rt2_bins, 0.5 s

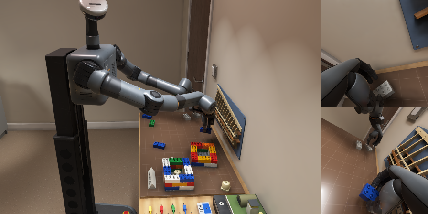R 633 108 96, -1 -1 -100, 27 96 -1, 28, tips 17 23 123, 25 67 125, 6 68 125, -13 42 59. L 599 446 65, 1 -1 -100, -77 -64 0, 42, tips 16 -17 123, 26 -76 125, 6 -76 125, -13 -40 66. Base. Camera 478 -1283 825, -7 91 -40, 100 8 2

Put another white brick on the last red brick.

0 147 29 138 129 128 157 220 128 128 128 128 128 128 128 128 128 128 128 128 128 128 128 128 128 128 144 128 128 128 128 128 128 128 128 128 128 128 128 128 128 128
